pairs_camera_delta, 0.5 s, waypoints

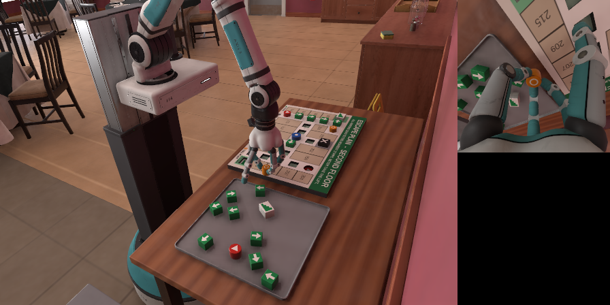R 120 46 1027, 8 83 55, 85 23 -48, 23, tips 0 -19 146, 91 -29 145, 12 16 146, -12 16 146, -90 -29 145. Base. Camera 689, -9 -83 -55

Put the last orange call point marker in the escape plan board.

position x=+39 y=-78 z=+111 rotation rx=+0.4 ry=+0.1 rz=-0.1 grip=-15 thumb thumb_x=+0 thumb_y=+12 thumb_z=-6 index index_x=-2 index_y=+1 index_z=+1 middle middle_x=-7 middle_y=-9 middle_z=-5 ring ring_x=+7 ring_y=-9 ring_z=-6 little little_x=-1 little_y=+0 little_z=+0 | base forward=+0 left=+0 turn_left=+0.0
